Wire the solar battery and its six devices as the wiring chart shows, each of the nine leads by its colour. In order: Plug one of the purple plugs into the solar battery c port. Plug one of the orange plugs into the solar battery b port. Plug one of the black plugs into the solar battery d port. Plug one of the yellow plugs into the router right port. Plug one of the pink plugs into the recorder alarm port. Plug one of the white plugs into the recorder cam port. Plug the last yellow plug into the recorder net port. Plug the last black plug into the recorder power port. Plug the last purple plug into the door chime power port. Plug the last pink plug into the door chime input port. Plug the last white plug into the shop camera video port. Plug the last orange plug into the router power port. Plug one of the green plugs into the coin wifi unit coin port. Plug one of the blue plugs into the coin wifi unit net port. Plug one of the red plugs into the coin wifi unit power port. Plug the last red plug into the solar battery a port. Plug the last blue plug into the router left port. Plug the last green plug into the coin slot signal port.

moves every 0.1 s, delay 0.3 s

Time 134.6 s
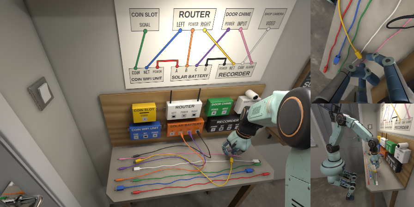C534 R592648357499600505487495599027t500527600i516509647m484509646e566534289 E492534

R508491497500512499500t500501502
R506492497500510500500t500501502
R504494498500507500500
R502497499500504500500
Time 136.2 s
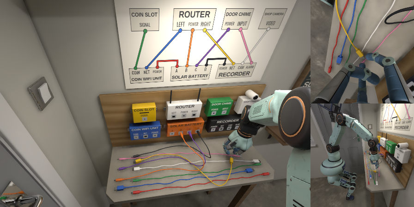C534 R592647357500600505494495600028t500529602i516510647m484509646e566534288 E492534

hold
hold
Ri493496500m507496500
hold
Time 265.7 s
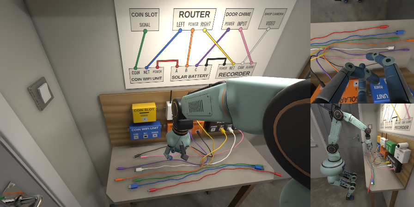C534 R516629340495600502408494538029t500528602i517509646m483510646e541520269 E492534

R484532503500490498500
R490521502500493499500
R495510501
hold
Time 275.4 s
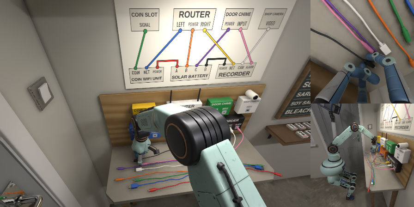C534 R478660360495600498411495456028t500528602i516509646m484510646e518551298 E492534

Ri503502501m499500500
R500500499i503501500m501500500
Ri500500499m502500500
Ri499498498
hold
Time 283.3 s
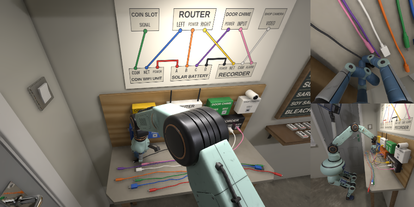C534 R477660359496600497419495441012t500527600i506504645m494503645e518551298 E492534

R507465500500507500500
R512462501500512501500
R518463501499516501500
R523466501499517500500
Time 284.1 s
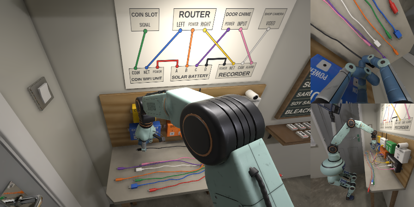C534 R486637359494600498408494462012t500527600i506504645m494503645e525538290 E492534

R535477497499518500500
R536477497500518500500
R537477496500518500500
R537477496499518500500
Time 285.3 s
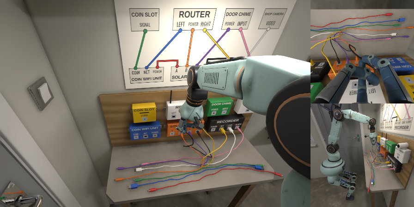C534 R532605356493600503410492542012t500527600i506504645m494503645e545520271 E492534

R540501501500518499500
R537509502500518500500
R534517503500518500500
R530524504500518500500
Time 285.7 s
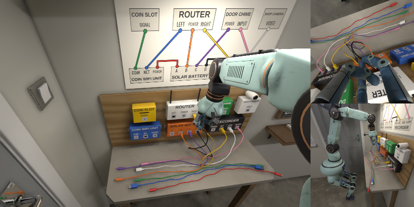C534 R549600355494600505425492565012t500527600i506504645m494503645e549518267 E492534

R527529505500518499500
R524531507500518499500
R521535508500518500500
R518537508500518500500
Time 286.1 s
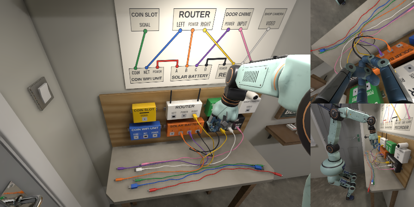C534 R564607357494600507445491583012t500527600i506504645m494503645e553520271 E492534

R515538510500518499500
R511532519501515499500
R506524527501511500500
R502515527501506500500
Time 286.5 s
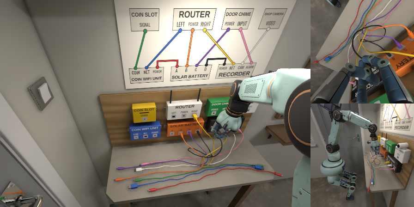C534 R573622360496600507470492595012t500527600i506504645m494503645e556525278 E492534

R499507522
R498502512
hold
R500499500
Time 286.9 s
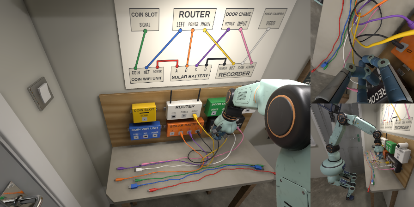C534 R576633370498600508487492599012t500527600i506504645m494503645e559533289 E492534

hold
R500500500
R501502502
R503505504500500499500
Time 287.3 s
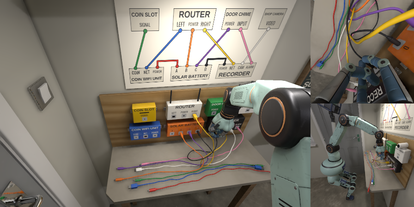C534 R576634373498600509487491599012t500527600i506504645m494503645e559535291 E492534

R503506505
R503506505500499499500
R503504505
R502503505
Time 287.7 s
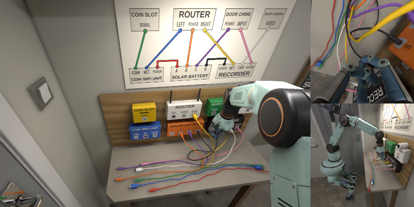C534 R577635374499600509487491599012t500527600i506504645m494503645e560536292 E492534

hold
hold
R500500500
hold
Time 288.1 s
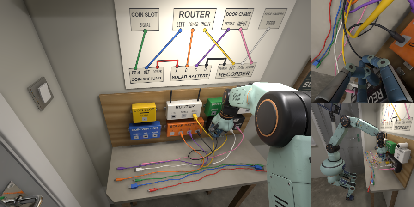C534 R578637376500600509486491599012t500527600i506504645m494503645e560538294 E492534

hold
R501502501
R502503503
R501502504
R500501504
R500498503503500501500
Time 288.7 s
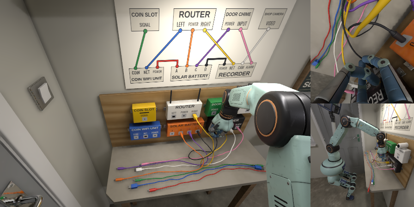C534 R578637377500600509486491599012t500527600i506504645m494503645e560538294 E492534

R501496503507500501500
R502494502509500501500
R502494501510500501500
R501494502511501501500
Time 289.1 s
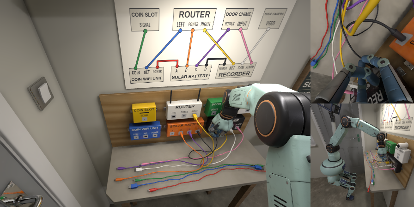C534 R578637378499599511486489598011t500527600i507503645m494502645e561539295 E492534

R501494502511501501500
R501495503507500501500
R500497504t500501502i489499494m509501494
R500498504502500500500i483499491m512502493
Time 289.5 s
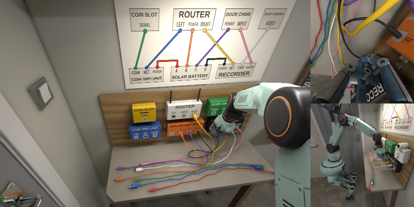C534 R579636378497597525486475596011t500527600i507501644m494500644e560534290 E492534

Rt500500499i481502490m516504492
Ri480502490m519503490
Ri480502489
hold
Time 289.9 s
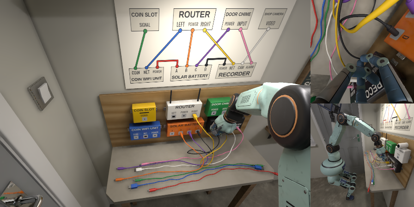C534 R579635379497596529486471595012t500528602i507499644m493499643e560532288 E492534

R500499504
R499499506
R499499507
R499499508
R499499509
R498499509
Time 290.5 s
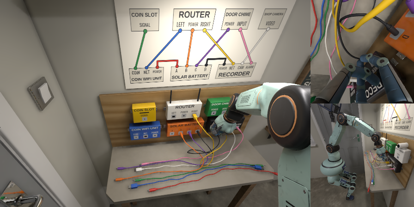C534 R579635379497596529486471595012t500528600i507498643m493498643e560533288 E492534

R498500510
R498500510
R499500509
hold
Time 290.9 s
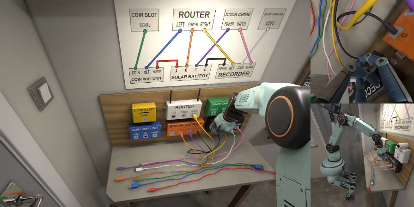C534 R578635381497596529486471595014t500528600i507495642m492495642e561534290 E492534

hold
R500498501
R501498496
R501499493
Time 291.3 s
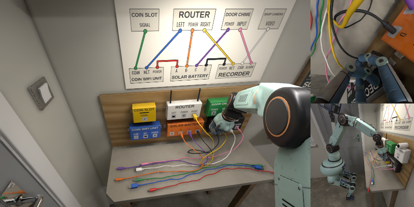C534 R578635382497596529487471595015t500528600i507494642m492495642e561534291 E492534

R501499492
hold
hold
hold
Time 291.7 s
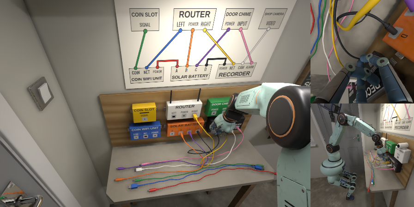C534 R579635380497595529487470595012t500528600i507500644m493500644e561533288 E492534

Rt500500499i507504499m493504499
R500499499i507504500
Rt500500501i507504499m493504499
Ri509505501m490505501
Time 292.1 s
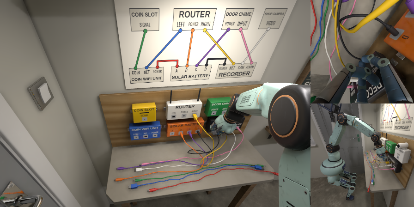C534 R579635379497595530486470594013t500528600i507503645m493503645e560532287 E492534

Rt500500502i505503502m495503503
Rm498502503
Rt500501502i500501502m501500502
Ri499500501
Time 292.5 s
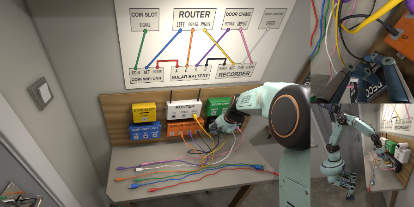C534 R579635379497595530487470594024t500528600i514508644m485508643e560532287 E492534

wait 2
R501491496
R500482492
R493471490499495500500
R485464489498490501500
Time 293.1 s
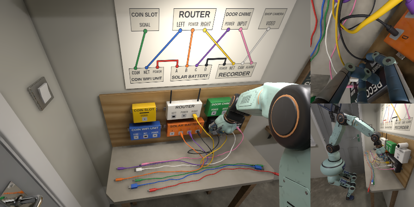C534 R579635379497595530487470594029t500529603i517509646m483509646e560532287 E492534

R477460491497486500500
R471458493497484500500
R467459493497482500500
R465464492497482500500
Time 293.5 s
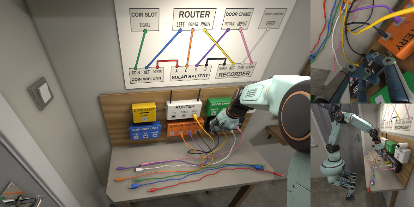C534 R576623374494596529480471594029t500529603i517509646m483509646e558527281 E492534

R460470491497481499500
R456479490498481499500
R452490489498481499500
R450499489497481499500
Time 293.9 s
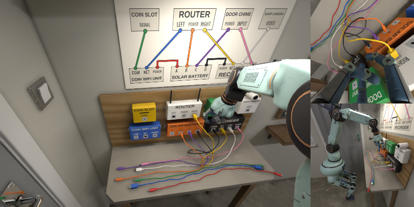C534 R562606371489597523457475586029t500529603i517509646m483509646e554522274 E492534

R450510490497482499500
R453518491498483499500
R453522491498482499500
R453523490498482498500
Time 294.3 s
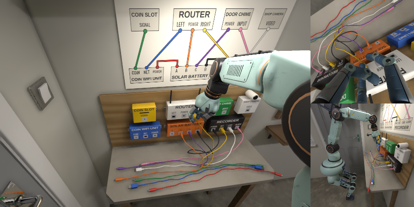C534 R541600366486598516433479571029t500529603i517509646m483509646e549520271 E492534

R453523490499482498500
R454523490499483499500
R454524490499482499500
R455523490499482498500
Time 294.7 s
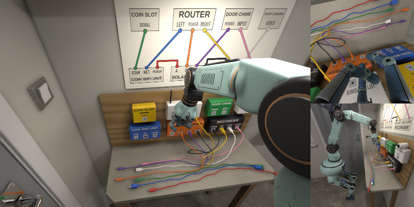C534 R521609361486599509416483551028t500529603i517509646m483509646e543522274 E492534

R454523491499483498500
R453524490499483498500
R453524490500482498500
R454522490500483499500
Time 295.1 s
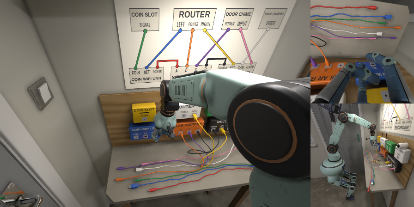C534 R501619356487599503405487527029t500529603i517509646m483509646e536526278 E492534

R454523489500483498500
R454524490500483498500
R455523491501483498500
R459521491501485499500
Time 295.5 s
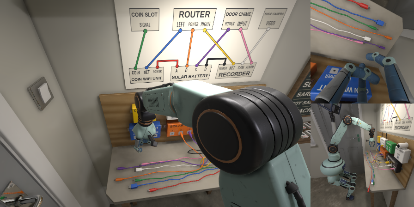C534 R480629352490600500400490501028t500529603i517509646m483509646e526532284 E492534

R467516492500488499500
R477511495500491500500
R489506498
R497502499
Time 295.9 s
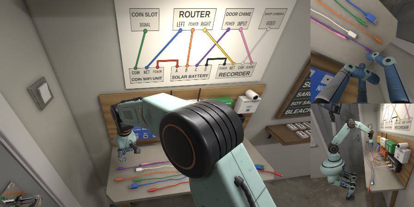C534 R461639347494600498403494476029t500529603i517509646m483509646e514541287 E492534

hold
hold
R504508501
R508518502501501500500
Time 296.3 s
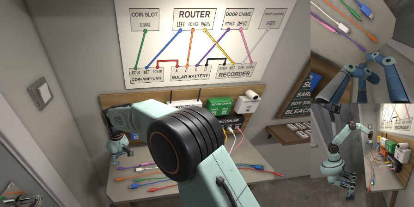C534 R454643346495600498405494469029t500529603i517509646m483509646e510544288 E492534

R511525502501502499500
R511528502
R508526501500501500500
R505522500
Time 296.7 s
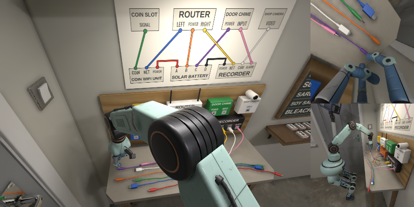C534 R457648347495600498405495470028t500529603i517509646m483509646e510545289 E492534

R502516500501501500500
R501511500
R500506500
hold
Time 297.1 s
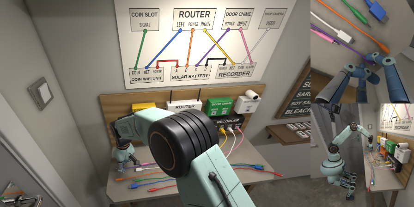C534 R460658347495600499404495471029t500529603i517509646m483509646e510549292 E492534

R500501500
Ri500501501m500501501
Ri500501502
R500499499m500501502
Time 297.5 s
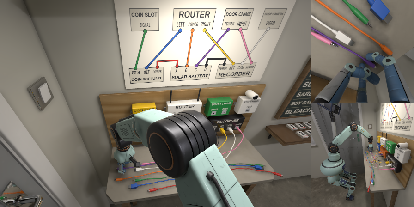C534 R460660347495600499404495471028t500529603i516509646m483509646e509550292 E492534

R500498498i501502502
Rm501500500
R499501499i501500500m500499499
Ri500499499
R500501500i500499498
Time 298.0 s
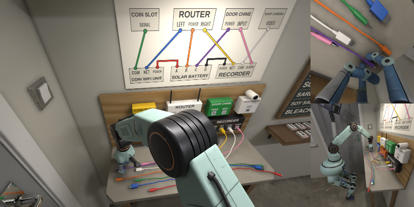C534 R460660347495600499404495471029t500529603i517510648m483510648e510549292 E492534

Ri500499498
R500500500i500499498
R500499500i500500499
Ri500501501
hold
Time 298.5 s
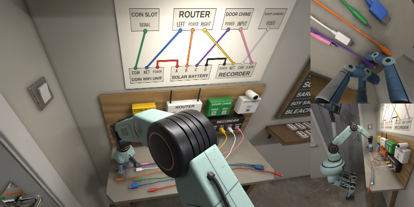C534 R460660347495600499404495471028t500529603i516509646m483509647e510549292 E492534

hold
hold
Ri497498500m503498500
Ri489494497m512494496
Ri489493497m512494496
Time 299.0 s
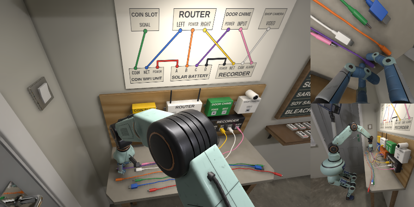C534 R460660347495600499404495471029t500529603i517510647m483509647e510549292 E492534

Ri489493496m512493495
Ri491494496m509495496
Ri488494494m512494494
Ri485495492m514495493
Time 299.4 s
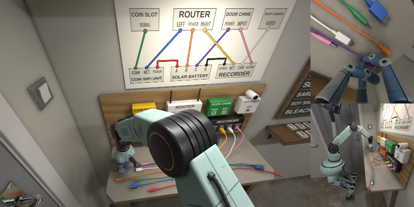C534 R460660347495600499404495471015t500529603i508504645m493504644e510549292 E492534

Ri483497490m517497490
Ri481500490m519500490
Ri480502489m520502489
hold
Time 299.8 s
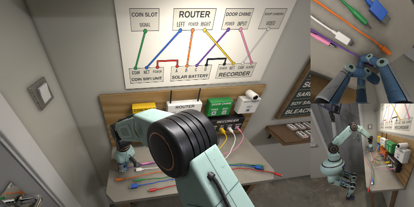C534 R460660347495600499404495471012t500529603i507500644m493500644e510549292 E492534

hold
hold
R500491500
R501480500500501500500
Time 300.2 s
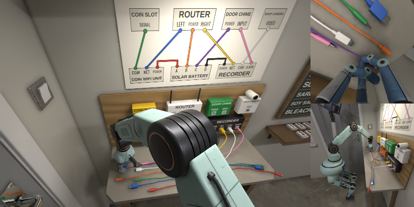C534 R460660347495600499404495471012t500529603i506503645m494503645e510549292 E492534

R504470500500504500500
R508463501500507500500
R515459502499512500500
R522459503499517499500
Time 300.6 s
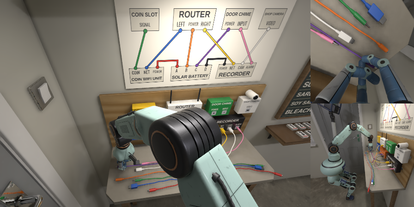C534 R460654347495600499404495473012t500529603i506503645m494503645e511547291 E492534

R528462504499519499500
R532467504499518499500
R537471505500518499500
R540475506500519499500
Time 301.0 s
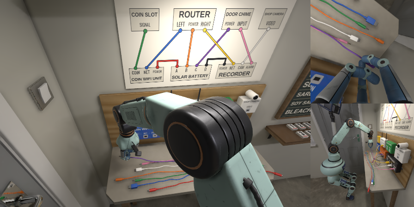C534 R468636348495600500400495493012t500529603i506503645m494503645e517538286 E492534

R542478506499519499500
R544479506499519499500
R545479506500519500500
R544479506500518499500
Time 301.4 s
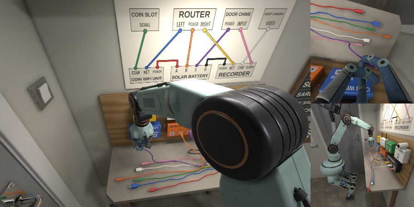C534 R484624350496600501402496521013t500529603i506503645m494503645e526530281 E492534

R544480506499518499500
R545480506500519499500
R545479506500519499500
R543479506499518499500
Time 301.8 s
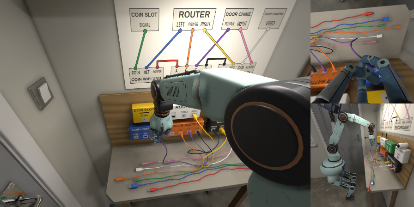C534 R504615353497600502412496548013t500529603i506503645m494503645e535524276 E492534

R544481506499518499500
R545482506500518499500
R546484507500519499500
R546488507500519499500
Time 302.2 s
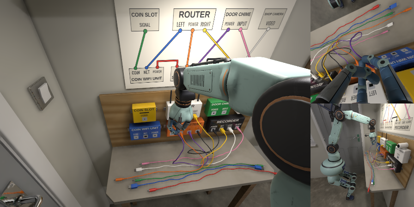C534 R523606355497600502429497571012t500529603i506503645m494503645e542521273 E492534

R547493507499518499500
R548497507499518499500
R548502506500519499500
R546505508500518499500
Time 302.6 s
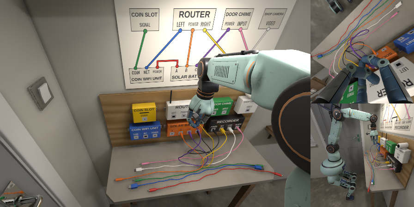C534 R544600358498600502452497588013t500529603i506503645m494503645e547521272 E492534

R539506516500515499500
R530507525500512499500
R515506526500507500500
R504504522500503500500
